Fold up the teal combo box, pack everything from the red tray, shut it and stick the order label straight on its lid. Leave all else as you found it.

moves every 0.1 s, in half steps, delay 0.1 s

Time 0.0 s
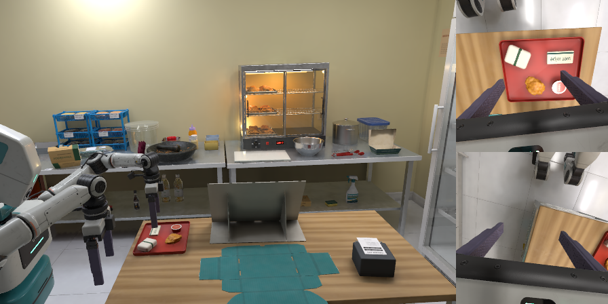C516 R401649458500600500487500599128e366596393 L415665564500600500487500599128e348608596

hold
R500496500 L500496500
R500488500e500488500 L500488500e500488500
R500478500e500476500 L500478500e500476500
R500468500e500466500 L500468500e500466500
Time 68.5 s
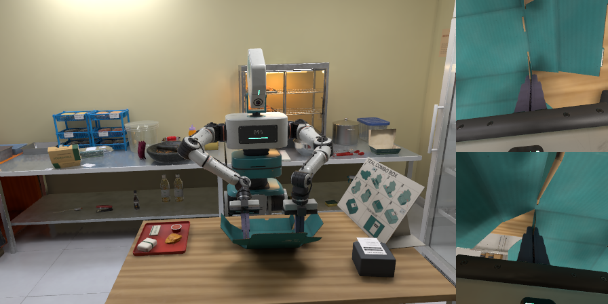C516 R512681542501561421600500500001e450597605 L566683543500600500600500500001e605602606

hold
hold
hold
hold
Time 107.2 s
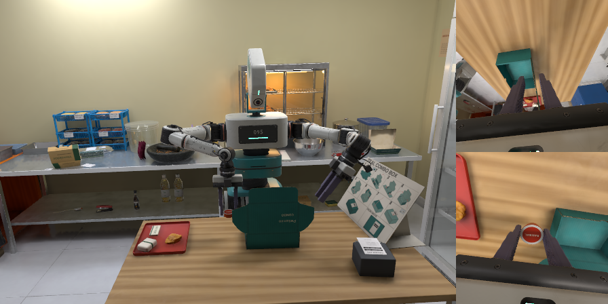C516 R501667572500599484600500500050e434584613 L585638546445584500500500400033e638594618

R628512490
R630512491e614506456
R628512490
R619512493
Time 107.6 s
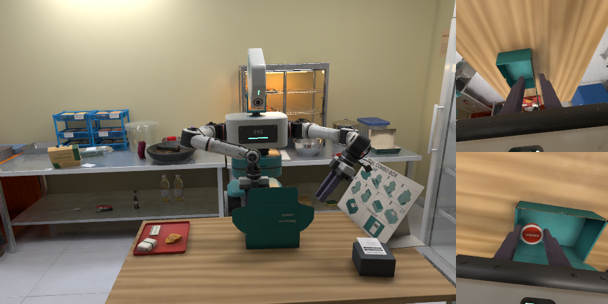C516 R530669570500599484600501500050e460586603 L585638546445584500500500400033e638593618

R572508496
R524502499
hold
hold
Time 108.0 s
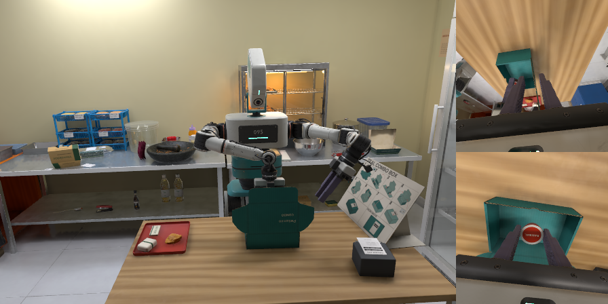C516 R539670570500599483600500500050e469588602 L585638546445584500500500400033e638593618

R499500497
hold
R499520497
R501554498
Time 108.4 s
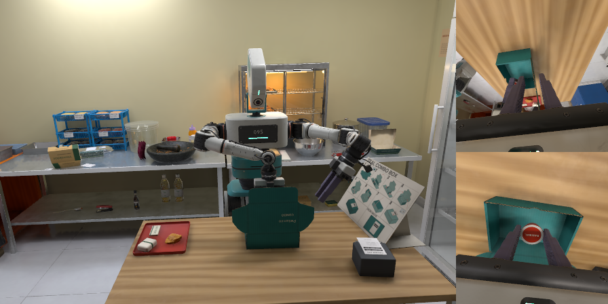C516 R539672570500599483600500500050e469589601 L585638546445584500500500400033e638593618

R501576498e510538497
R500578500e511534498
R500564500
R500546500
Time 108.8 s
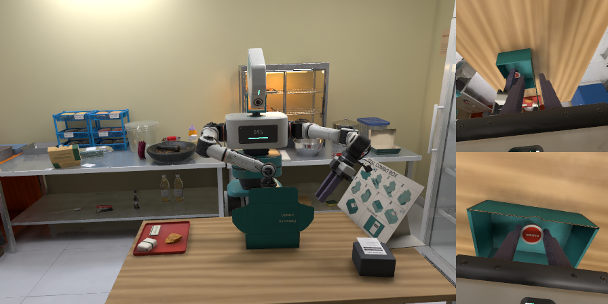C516 R539688569500599483600500500050e471597601 L585638546445584500500500400033e638594618

R500526500500500500511
R502512501
R500502500
hold
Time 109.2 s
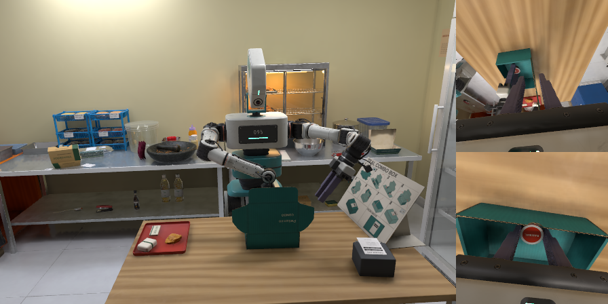C516 R539691569500599483600500500058e472599601 L585638546445584500500500400033e638594618

hold
hold
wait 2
R500440500
R494384500e478434502
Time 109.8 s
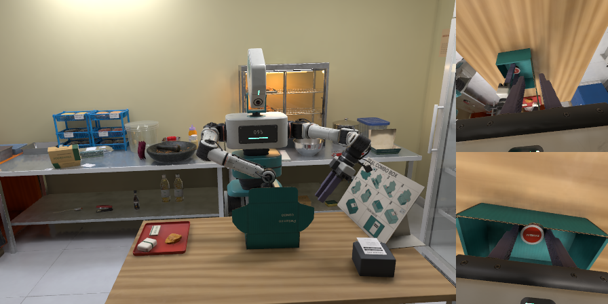C516 R539687569500599483600500500061e471597601 L585638545445584500500500400033e638594618

R461378495e452428507
R424406492e423444515
R390446485e398466524
R369480483
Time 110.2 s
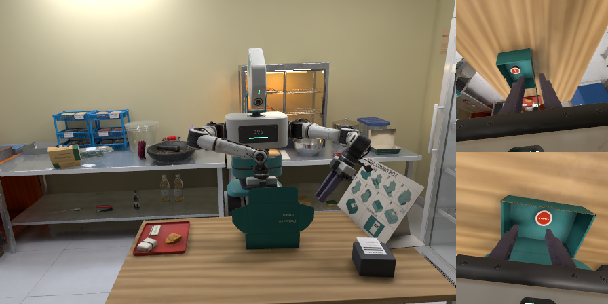C516 R524666567500598483600500500061e455584604 L585638546445583500500500400033e638594618

R361496482
R359496481
R360496484e403502555
R360496484e412500560
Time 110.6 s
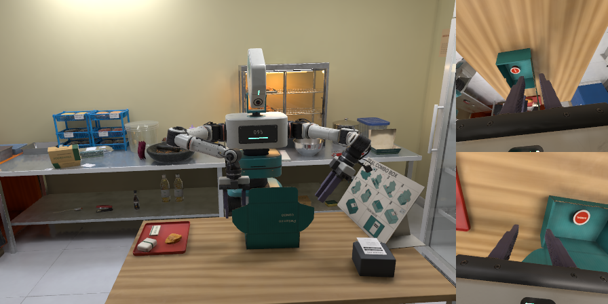C516 R494665564501599483600499501061e431585615 L585638546445583500500500400033e638593618

R362502485499508502500e422504562
R361508488499516502500e434510560
R361510488502520501500e443512557
R360514490502522501503e454510553
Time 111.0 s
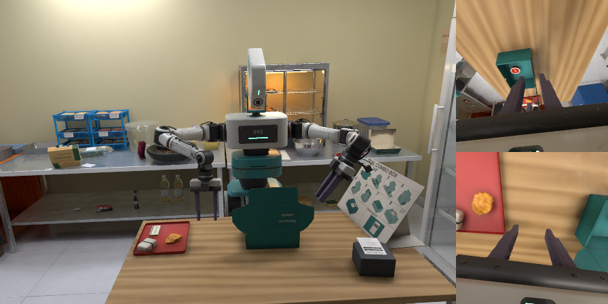C516 R463666561499599483600499491061e415587628 L585638546445584500500500400033e638593618

R362516491499524502500
R362514491499524502500
R362514491499522502500
R362514491499522502500
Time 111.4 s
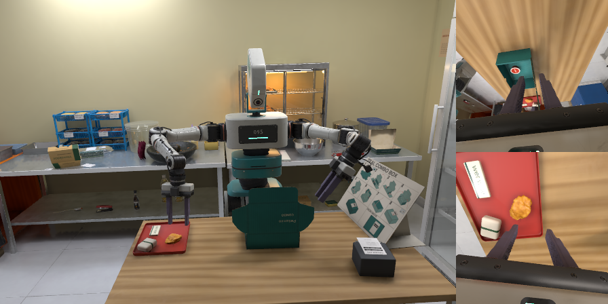C516 R433669559496599484597499474064e408591639 L585638546445584500500500400033e638594618

R363514489499524502500e489508517
R371512490499522502500e496502505
R420508495499512502500
R473502498499504502500
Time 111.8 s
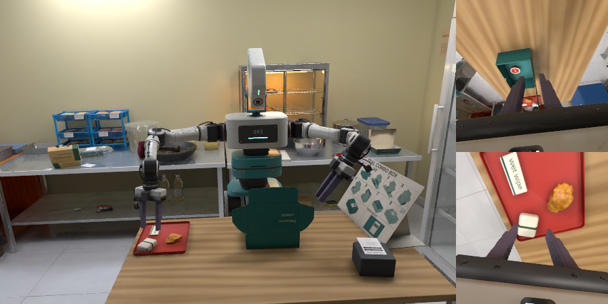C516 R407672557494599484592499460064e406592641 L585638546445584500500500400033e638594618

hold
hold
hold
hold
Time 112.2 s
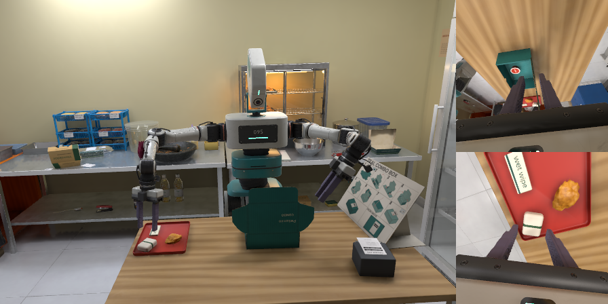C516 R407672557493599484592500460064e406592641 L585638546445584500500500400033e638593618

R503534499500498500500
R503566499500496500500
R500566500
R500550500
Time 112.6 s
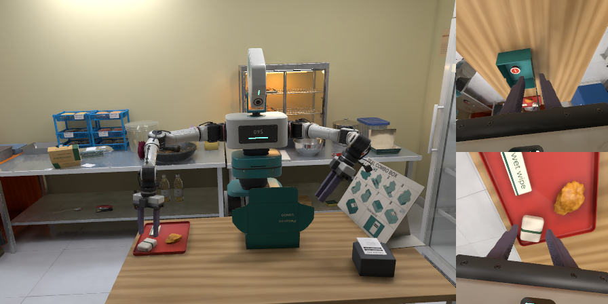C516 R407682557493599484592500462064e407595639 L585638546445584500500500400033e638593618

R502544501
R500542500500500500497
R500526500
R500508500
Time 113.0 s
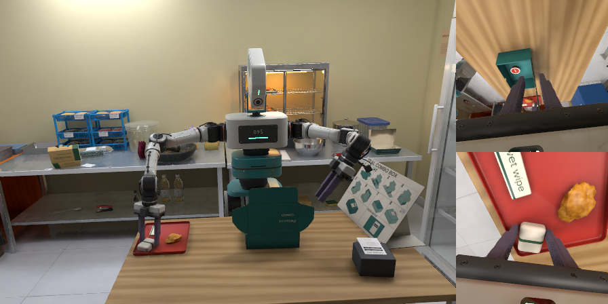C516 R407691557494599484592500462061e408598638 L585638546445584500500500400033e638593618

R500500500500500500497
hold
R500500500500500500497
hold
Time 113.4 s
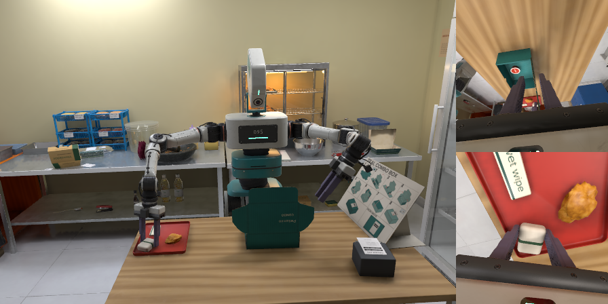C516 R407691557494599484592500462056e408598638 L585638546445584500500500400033e638593618

R500500500500500500497
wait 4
R500468500
R508438501
R542434503498494499500e493472512 Le500502500
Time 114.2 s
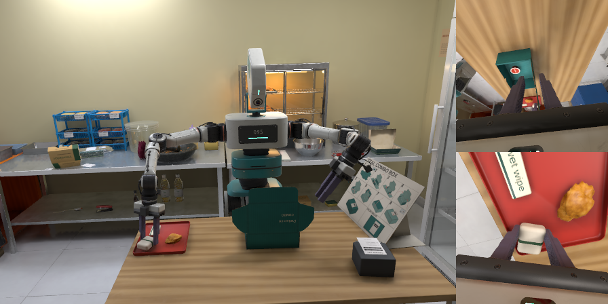C516 R408684557494599484592500462056e407596639 L585638546445584500500500400033e638593618

R577448507500488500500e499474504 Le500496500
R603460506500484500500e505480493
R616470507500482500500
R621474509502480501500
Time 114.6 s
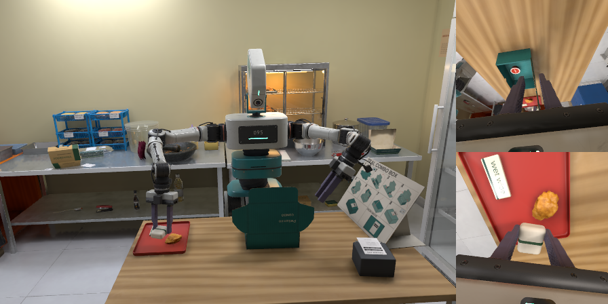C516 R429675558495598483596500472056e408592639 L585638546445584500500500400033e638593618

R624474508501480498500
R624476508501480498500
R621476509500482500500e531484459
R621476509500482500500e541480451
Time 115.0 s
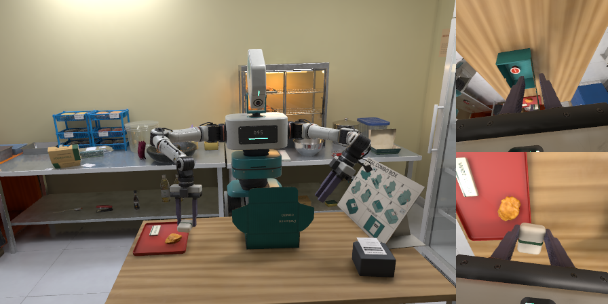C516 R455670560497598483599501487056e413589631 L585638546445584500500500400033e638593618

R624476508501480498500e545480451
R624482506501482498500e553486448
R623488503501486498500e562488445
R624500501e575494441
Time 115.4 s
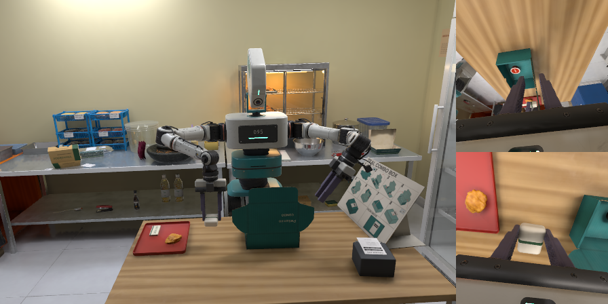C516 R483666562500599483600500500056e425585619 L585638546445584500500500400033e638593618

R625508499e583502442
R624512497e587504448
R624514497e596508452
R624514497e602510458
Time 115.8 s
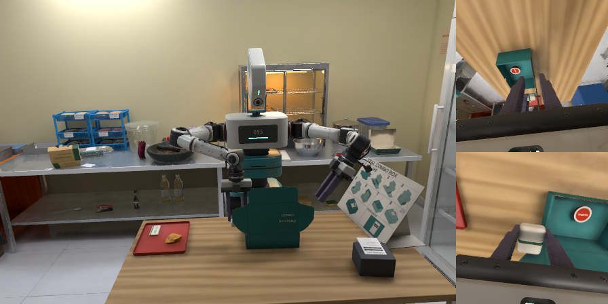C516 R510668561500599484600500500056e445586607 L585638546445584500500500400033e638593618

R615514498e596512469
R572508498e558510484
R524502499e519500497
Re500498500
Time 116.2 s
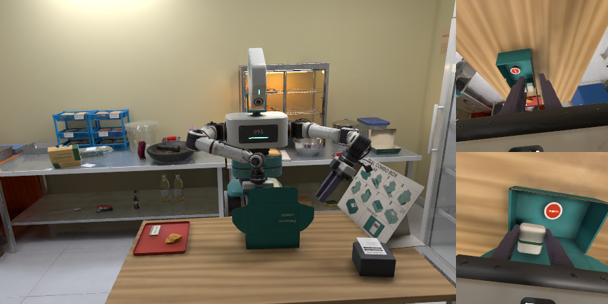C516 R526670561500599484600500500056e460588603 L585638546445584500500500400033e638593618

hold
hold
R498536499
R496570499
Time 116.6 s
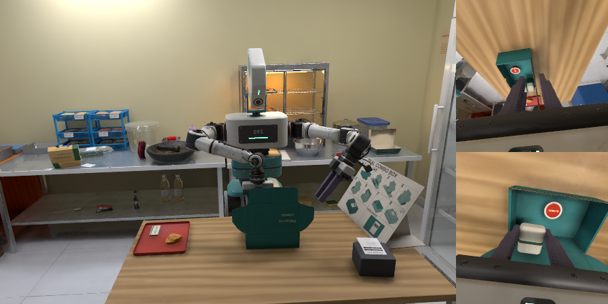C516 R526673561500599483600500500056e459589603 L585638546445584500500500400033e638593618

R498582499
R500572500
R500554500e509524499
R500536500498500499511
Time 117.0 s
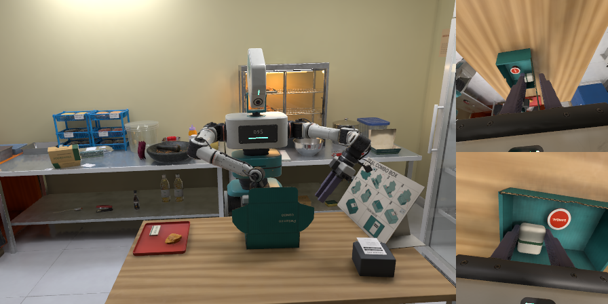C516 R526689561500599484600500500056e461598602 L585638546445584500500500400033e638592618

R500518500
hold
hold
hold
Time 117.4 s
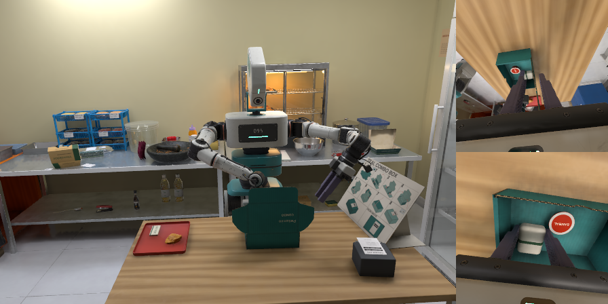C516 R526691561500599483600500500067e462599602 L585638546445584500500500400033e638592618

hold
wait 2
R500444500
R494392500
R468382505e457432511
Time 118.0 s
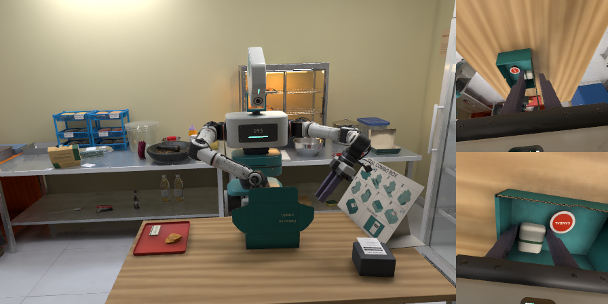C516 R526683560501598482600499500067e459593602 L585638545445584500500500400033e638592618

R436404509
R401442513
R378476516502500501500
R369492517e398492552
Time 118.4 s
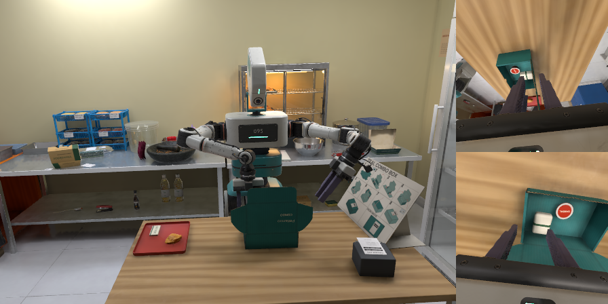C516 R509666563501598482600499500067e440585610 L585638546445583500500500400033e638592618

R369496517
R369500515502510501500
R367506510501522503503
R369514505501536503500e437508561
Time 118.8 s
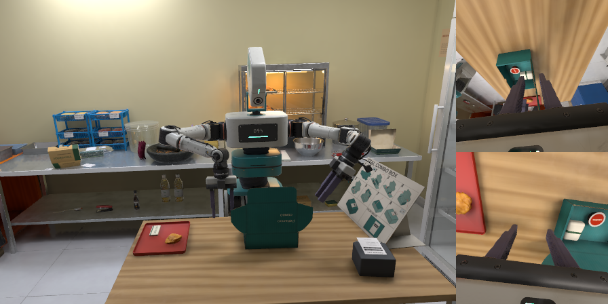C516 R481665566500598483600499495067e419586624 L585638546445584500500500400033e638592618

R370520503502550501504e450506556
R371520501500556500500
R371522499499556502500
R371522501501556503500
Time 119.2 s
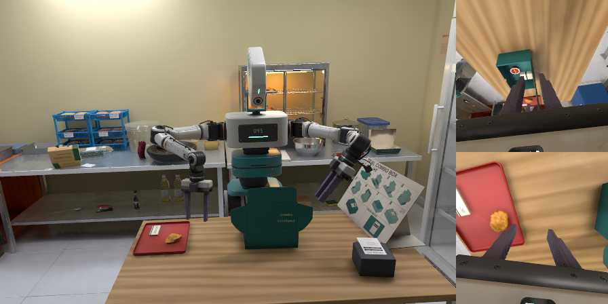C516 R452669567494599484591499459071e409588636 L585638546445584500500500400033e638592618

R380520500502552501500
R425512499500532500500
R474504501499510502503
hold
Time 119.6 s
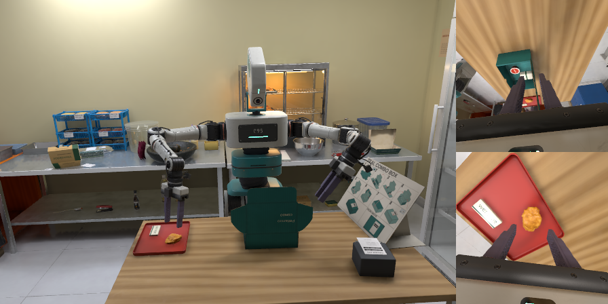C516 R432673567490599487575499434071e406591641 L585638546445584500500500400033e638592618

hold
R503500499
hold
hold
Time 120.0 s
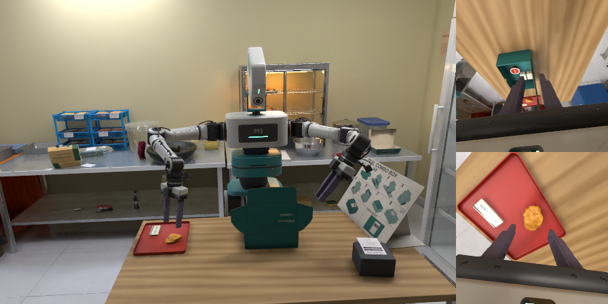C516 R432673566489599487575500434074e406591641 L585638546445584500500500400033e638592618

hold
R502534501500496500500e502504494
R504566500500492500500e506510490
R502568501500494500500
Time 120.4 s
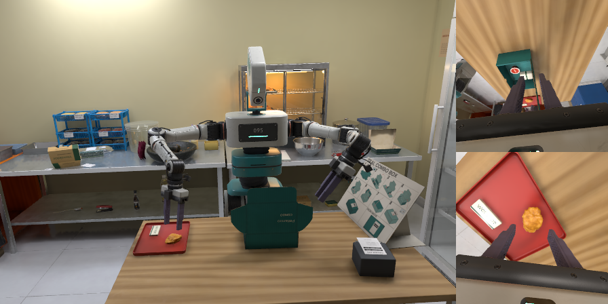C516 R432680567489599487577500436074e407592640 L585638546445584500500500400033e639592618

R500552500
R500544500
R500540500500498500497
R500526500
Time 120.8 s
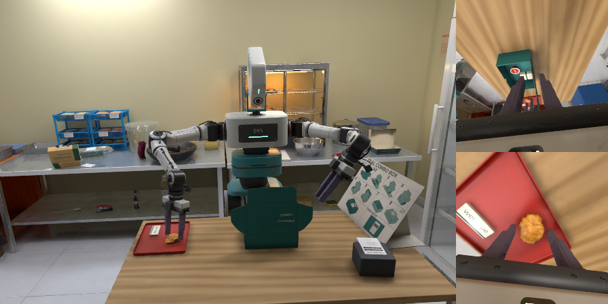C516 R432690567489599487578500437074e408595637 L585638546445584500500500400033e638592618

hold
R500500500500500500497
hold
R500498500500500500497
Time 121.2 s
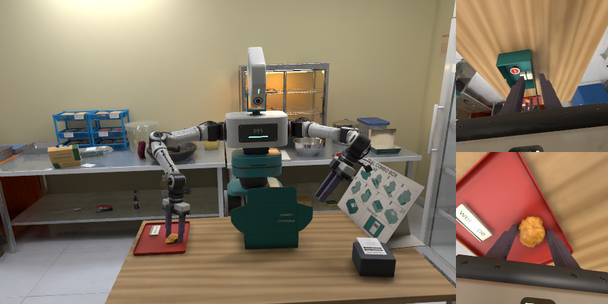C516 R432692567489599487578500438068e408596637 L585638546445584500500500400033e638592618

hold
R500500500500500500497
hold
R500500500500500500497
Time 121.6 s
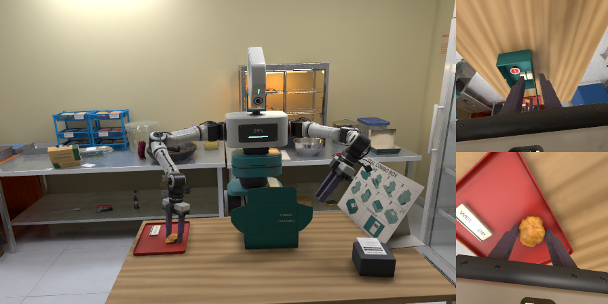C516 R432691567489599487578500438062e408596637 L585638546445584500500500400033e638592618

hold
R500500500500500500497
hold
R500500500500500500497
hold
R500500500500500500497
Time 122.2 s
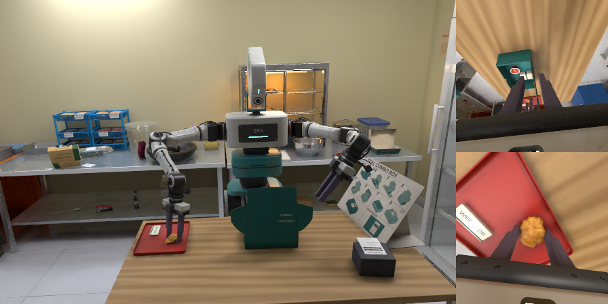C516 R432691567489599487578500438055e408596637 L585638546445584500500500400033e638592618

hold
R500500500500500500497
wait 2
R503468499
R509438499500498500500
R541430499498484499500
R575438499500470500500e510474487
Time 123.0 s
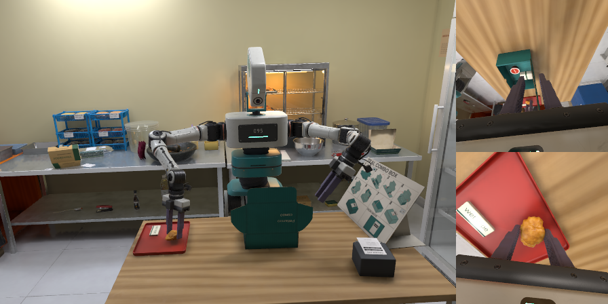C516 R434683566490599486579500439055e407593639 L585638546445584500500500400033e638592618

R603450500502458501500e521474469
R616458500500452500500e528478462
R620460502500450500500
R622462501500452500500
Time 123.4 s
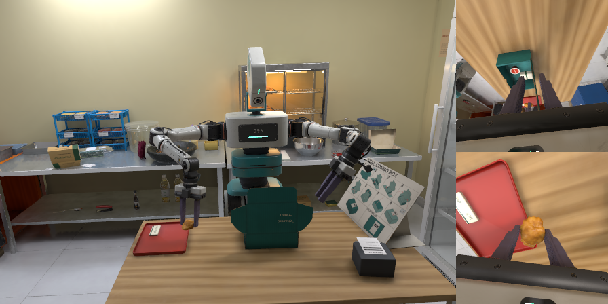C516 R457672567494598483595500468055e413588631 L585638546445584500500500400033e638592618

R626468498501456498500
R624476497501460498500e562484441
R626488491501476498500e572486438
R627498488e588494434
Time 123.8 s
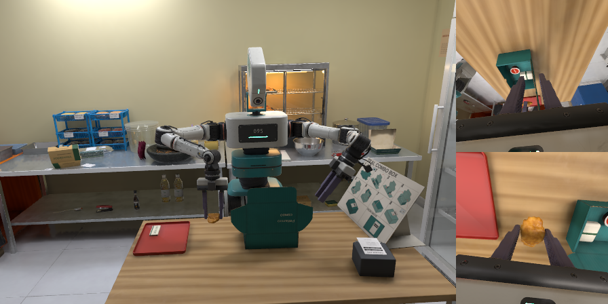C516 R484666566500598483600500499055e426584618 L585638546445584500500500400033e638592618

R625508487e598500437
R626510485
R626510485
R626510485
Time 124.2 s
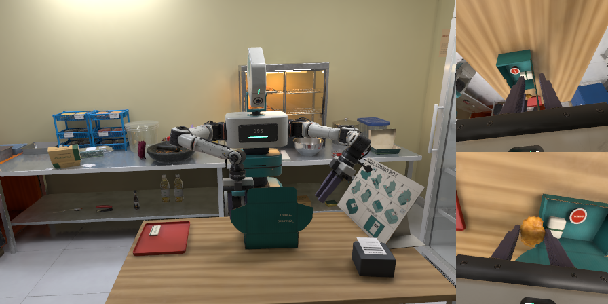C516 R512667563500599483600500500055e449586606 L585638546445584500500500400033e638592618

R627510483e617514471
R625512482e621514481
R625510482e626520491
R615510485e620522502
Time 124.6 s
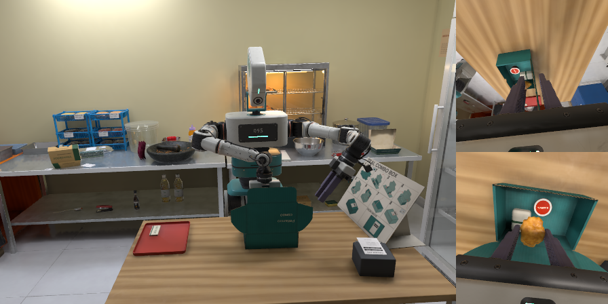C516 R540670560500599484600500500055e477590601 L585638546445584500500500400033e638592618

R572504492
R523502496
hold
hold
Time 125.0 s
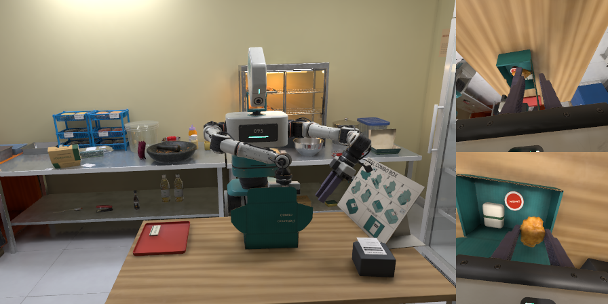C516 R553671558500599483600500500055e486591602 L585638546445584500500500400033e638592618

hold
hold
R499498497
hold
